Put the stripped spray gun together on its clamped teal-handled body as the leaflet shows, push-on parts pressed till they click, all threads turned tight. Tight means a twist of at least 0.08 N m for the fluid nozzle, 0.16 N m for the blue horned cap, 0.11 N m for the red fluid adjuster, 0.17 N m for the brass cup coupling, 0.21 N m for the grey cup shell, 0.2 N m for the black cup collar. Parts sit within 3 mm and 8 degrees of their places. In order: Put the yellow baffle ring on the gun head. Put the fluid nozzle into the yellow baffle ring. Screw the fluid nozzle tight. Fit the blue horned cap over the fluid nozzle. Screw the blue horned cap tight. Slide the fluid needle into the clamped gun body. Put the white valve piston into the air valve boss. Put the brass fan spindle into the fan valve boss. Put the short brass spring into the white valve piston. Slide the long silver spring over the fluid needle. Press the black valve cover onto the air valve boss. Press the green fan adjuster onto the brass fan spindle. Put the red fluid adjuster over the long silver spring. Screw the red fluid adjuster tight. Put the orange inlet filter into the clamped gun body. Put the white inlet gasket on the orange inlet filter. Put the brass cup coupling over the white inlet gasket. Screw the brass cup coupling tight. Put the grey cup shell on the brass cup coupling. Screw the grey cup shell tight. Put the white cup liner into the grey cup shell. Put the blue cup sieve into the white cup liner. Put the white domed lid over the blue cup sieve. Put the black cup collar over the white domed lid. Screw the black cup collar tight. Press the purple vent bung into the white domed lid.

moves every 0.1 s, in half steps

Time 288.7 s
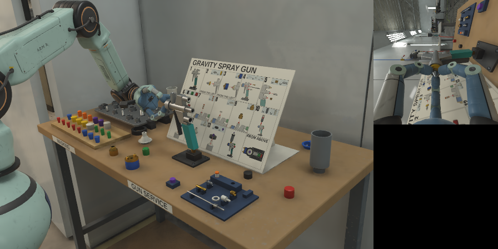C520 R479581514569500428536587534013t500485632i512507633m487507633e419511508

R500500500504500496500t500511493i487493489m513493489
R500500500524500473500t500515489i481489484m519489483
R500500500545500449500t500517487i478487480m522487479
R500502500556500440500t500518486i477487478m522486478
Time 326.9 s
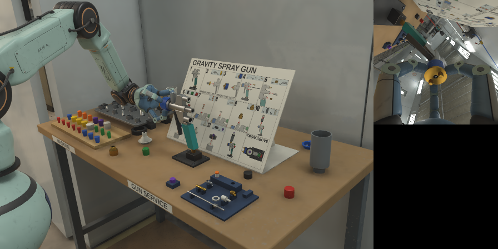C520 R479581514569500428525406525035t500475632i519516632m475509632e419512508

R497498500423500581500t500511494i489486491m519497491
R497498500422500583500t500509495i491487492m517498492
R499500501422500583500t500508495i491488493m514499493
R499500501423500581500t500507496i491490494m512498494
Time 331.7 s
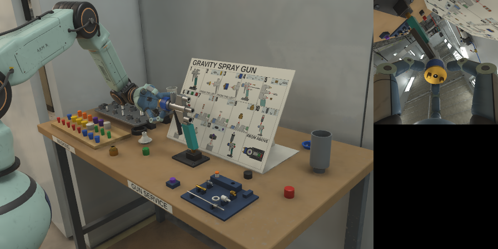C520 R478580514569499428524406524047t500469633i527516634m473516633e419512509

R499500499575500422500
R499500499547500450500t500504500i496498500m504498500
R500500500516500482500t500508497i491495495m508495496
Rt500514493i483490489m516490490
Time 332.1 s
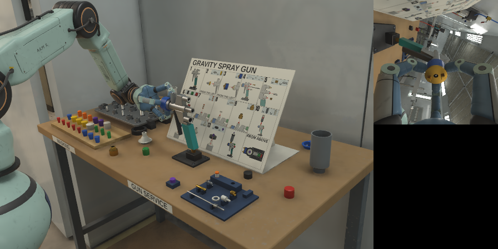C520 R478581514569500428487402488037t500474633i523513633m477514632e419512509

Rt500515492i482489487m517490488
R499498501495500506500t500512494i486492491m514492491
R499498501467500535500t500509496i489494494m510494494
R499498501436500566500
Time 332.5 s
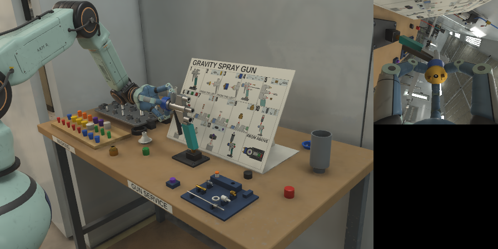C520 R478581514569500428498400498035t500475632i522513632m478513632e419512509

R499498501422500583500t500510495i489493493m511494493
R499498501422500586500i488492493m512493493
R499498501422500586500
R499498501420500584500
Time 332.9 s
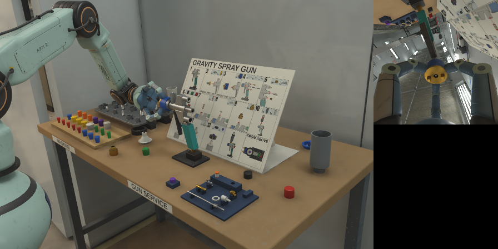C520 R478580514570500428553433551035t500475632i523513632m478513632e419512508

R499498501419500586500
R499498501419500586500i488494493m510494494
R499498501422500586500
R500500503422500586500t500509496i489494494m509494495
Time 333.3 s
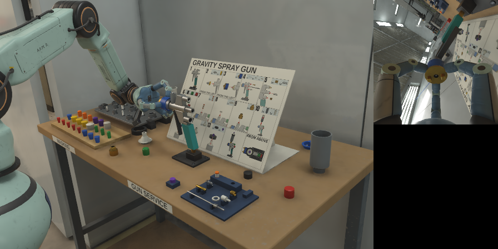C520 R478580514570500428571516569035t500475632i523513632m478513632e419511508

R500500503422500583500
R500498503420500584500
R500500503422500586500t500508496i490495495m508494495
R500500503422500586500
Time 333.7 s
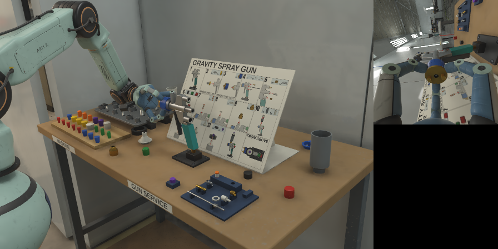C520 R478580514570500428537585536035t500475632i523513632m478513632e419512509

R500500503420500584500i491495495
R500500503420500584500t500507496m508495496
R500500503420502587500
R499500501422502586500
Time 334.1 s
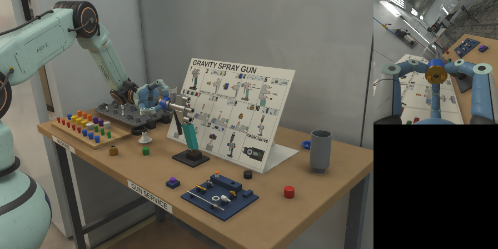C520 R478580515569500428476594477036t500475632i523514632m478513632e419512509

R499500501423500584500
R499500501419500586500
R499500501420500584500
R499500501422500586500
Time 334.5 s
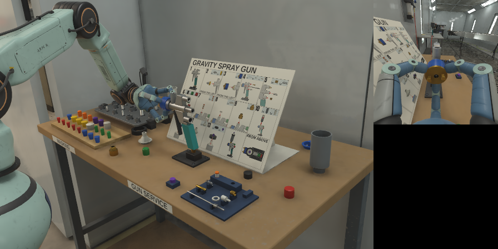C520 R478580515569499428433534435036t500475632i522514632m477513632e419512509

R499500501423500584500
R499500501423500584500t500505497i494495496m507496496
R499500501419500586500t500502499i498498499m503499499
R500500500429500574500t500499500i501501500m499501500
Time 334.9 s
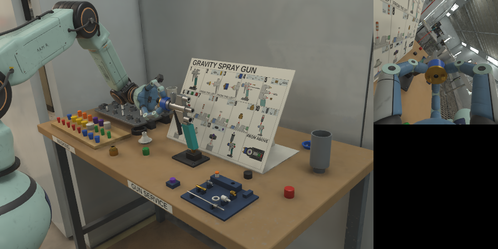C520 R478580515570500428438450440036t500475632i522514632m477513632e419512509

R500500500487500515500t500497500i503502500m498502500
R500500500547500450500t500495500i504502500m496502500
R499500499572500422500t500494500i505502501m495502501
R500500500580500416500t500496501i503501501m497501501
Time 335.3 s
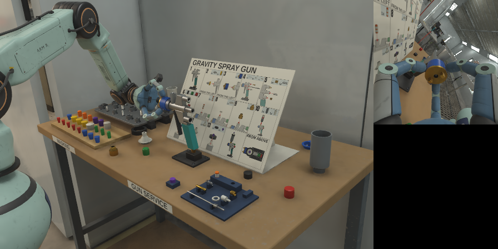C520 R478580515569499428430474433046t500470632i526516633m473516632e419512509

R500500500580498416500
R500500500577500416500
R500500500577500416500
R500500500577500416500
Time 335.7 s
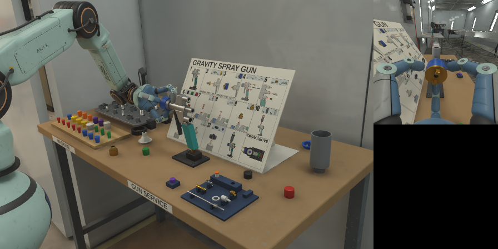C520 R478580515570500428441557443049t500468633i528517633m472516633e419512509

R500500500578500414500
R500500500580500416500
R500500500578500417500
R500500500577500416500
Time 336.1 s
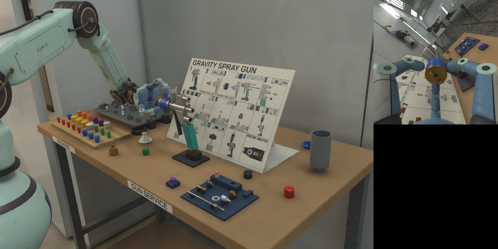C520 R478580515569500428494600494049t500468633i528517633m472516633e419512509

R500500500576500417500
R500500500576498417500
R500500500577500416500
R500500500580500416500
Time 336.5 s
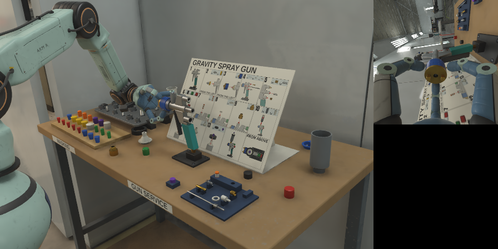C520 R478580515569499428551571548049t500468633i528517633m472516633e419512509

R500500500578498417500
R500500500577498416500
R500500500577500416500
R500500500578500417500
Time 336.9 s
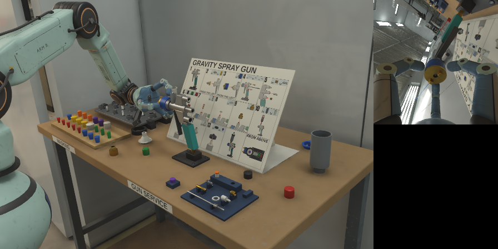C520 R478580515570499428572493569049t500468633i528517633m472516633e419512509

R500500500578500417500
R500500500578500417500t500505499i496497499m504498499
R500500500576498417500
R500500500573498420500
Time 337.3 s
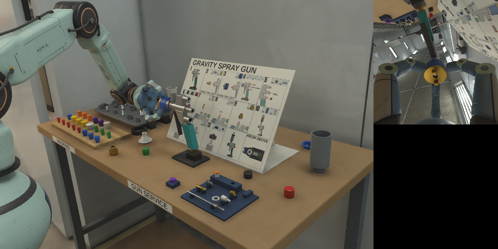C520 R478580515570500428543420542043t500471633i525515633m474515633e419512509

R499500499547500450500t500504500i496498500m504498500
Rt500505499i497498499m504498499
Rt500508497i492495496m508495496
R500500500500500500500t500511495i487493492m512492493
hold
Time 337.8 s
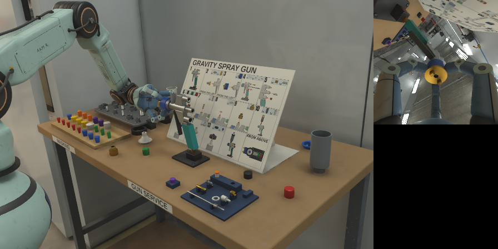C520 R478581514569500428524406523037t500474633i523513632m477514632e419512509

R500498500495500506500m511493493
R500498500467500535500
R499498501439500566500
R499498501428500578500
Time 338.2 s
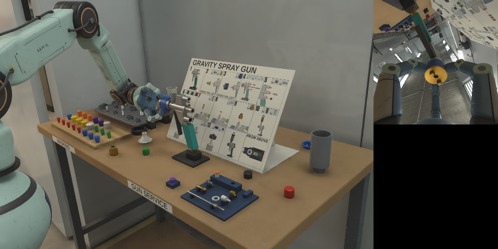C520 R478581514569500428546423544036t500474633i523513632m477513632e419512509

R499498501423500581500
R499498501422500583500
R500498500424500583500
R499498501424500583500
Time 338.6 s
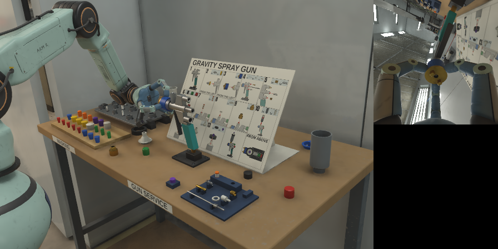C520 R478580514570500428572496570036t500474633i523513632m477513632e419512509

R499498501423500581500
R499498501423500581500
R499498501423500584500
R500498503423502584500
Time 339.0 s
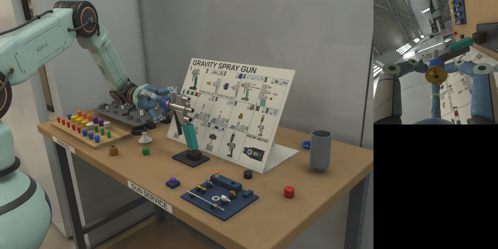C520 R478580514570500428549573548036t500475632i523514632m477513632e419511509

R500500503423500581500
R500500503423500581500
R499500501424500583500
R499500501426500581500
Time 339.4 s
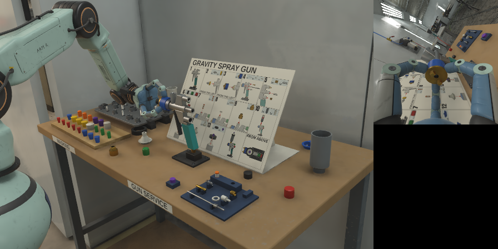C520 R478580515570500428493600493036t500475633i523514632m477513632e419512509

R499500501424500583500
R499500501423500581500
R499500501423500581500t500509495m512494494
R499500501424502583500
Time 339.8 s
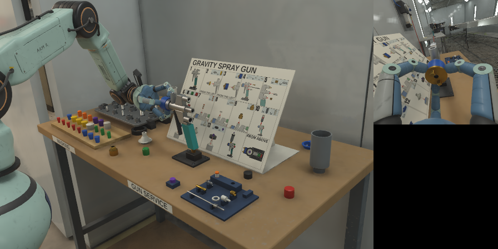C520 R478580515570500428442558443036t500475633i522514632m476513632e419512509

R499500501424502583500
R499500501423500581500
R499500501423500581500t500507496i492494495m510496495
R499500501423500584500t500502499i497498499m504498499
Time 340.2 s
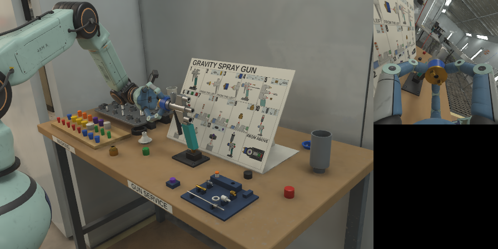C520 R478580515570499428430478432037t500475632i522514632m476514632e419512509

R497500500434500572500t500499500i501500500m499500500
R499500499489500512500t500497500i503502500m497501500
R500500500548500449500t500495500i504503501m496503501
R500500500572500422500i503502501
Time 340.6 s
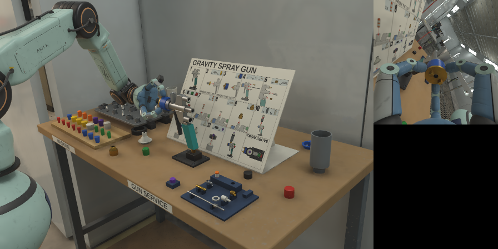C520 R478580515570500428433465435043t500471633i525516632m474515632e419512509

R500500500576500417500i502501500m499501500
R500500500577500416500t500498500i501500500
R499500499580500416500i501500500
R499500499580498416500m499500500
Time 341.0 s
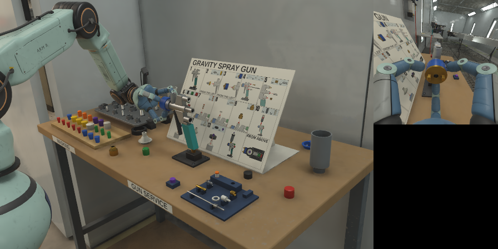C520 R478580515569500428437548439048t500468633i527516633m473516633e419512509

R500500500578498414500
R500500500577500416500
R500500500578500417500
R500500500580500416500
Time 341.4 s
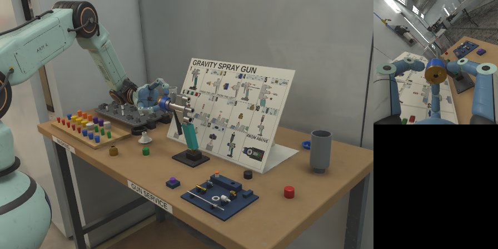C520 R478580515570500428486598486048t500468633i527516633m472516633e418512509

R500500500577500416500
R500500500577500416500
R500500500578500417500
R500500500580500416500
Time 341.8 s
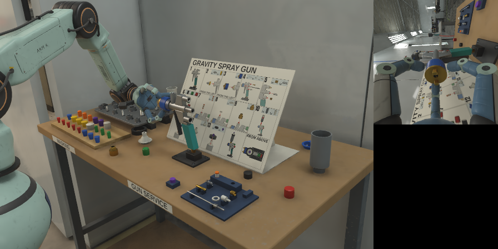C520 R477580515570500428545578543048t500468633i527516633m472516633e418512509

R500500500577500416500
R500500500576500417500
R500500500578498417500
R500500500580498416500
